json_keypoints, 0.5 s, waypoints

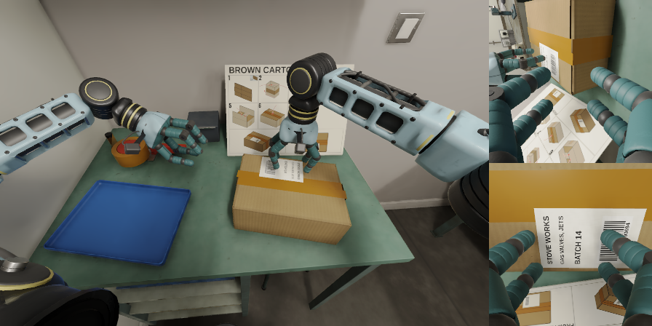R 519 27 136, 0 0 -100, -15 99 0, 60, tips 19 -40 131, 19 36 131, -19 37 131, -19 -37 131. L 439 255 177, 12 -83 -54, -8 54 -84, 36, tips 19 26 131, 19 -26 131, -19 -26 131, -19 26 131. Base. Head 18 46. Camera 132 28 507, 66 22 -72, 31 -95 0
{"right": {"points": [519.3, 27.1, 255.6, 525.0, -12.4, 135.5, 512.9, 66.9, 135.6], "thumb": [18.5, -40.5, 131.3], "index": [18.6, 35.9, 131.3], "middle": [-18.6, 37.1, 131.1], "ring": [-18.6, -37.3, 131.3]}, "left": {"points": [423.8, 355.1, 241.6, 436.4, 270.4, 153.1, 441.0, 240.4, 200.2], "thumb": [18.6, 26.4, 131.3], "index": [18.6, -25.9, 130.6], "middle": [-18.6, -26.1, 130.8], "ring": [-18.6, 25.8, 130.7]}, "base": [0.0, 0.0, 0.000], "head": [0.317, 0.795]}

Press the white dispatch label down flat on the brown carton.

{"right": {"points": [498.9, -73.3, 340.0, 504.8, -113.0, 220.0, 492.6, -33.5, 220.1], "thumb": [18.5, -38.6, 131.1], "index": [18.6, 37.9, 131.2], "middle": [-18.6, 38.6, 131.1], "ring": [-18.6, -39.0, 131.3]}, "left": {"points": [422.3, 354.5, 242.5, 435.1, 269.9, 153.8, 439.7, 239.8, 201.0], "thumb": [18.6, 26.5, 131.3], "index": [18.6, -26.2, 130.7], "middle": [-18.6, -26.2, 130.7], "ring": [-18.6, 26.1, 130.8]}}
